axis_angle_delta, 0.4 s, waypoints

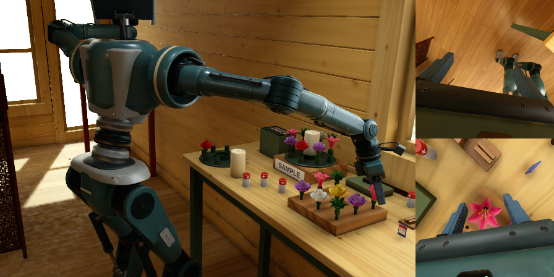R 393 -709 79, 17 -27 -95, -84 -54 0, 68. L 381 439 296, 0 0 -100, 0 -100 0, 110. Base. Camera -777 -1066 595, 71 63 -30, 67 -75 1

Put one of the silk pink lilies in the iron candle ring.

right position: 0.0 0.0 0.0; rotation: -0.03 0.53 -0.85 0.1; gripper: 6.4
left position: 0.0 0.0 0.0
base: 0.0 0.0 0.0
